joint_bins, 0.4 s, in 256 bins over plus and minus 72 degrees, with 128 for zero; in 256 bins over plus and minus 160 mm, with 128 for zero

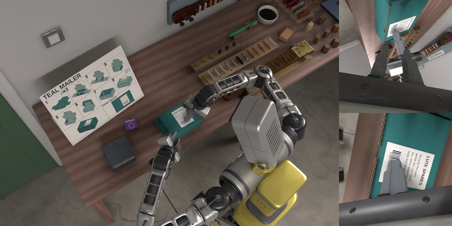R joints 75 28 -71 109 -103 81 -32, 424 5 83, 16 39 -91, 92 28 28, 0. L joints 85 80 -80 138 -82 39 122, 369 128 159, 38 -72 -58, 76 -11 64, 24. Torso joints 331. Base. Camera -59 572 1638, 32 -30 -90, -68 -74 1

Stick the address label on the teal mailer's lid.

129 128 129 128 129 129 128 1 128 128 128 128 128 128 128 56 128 128 128 128
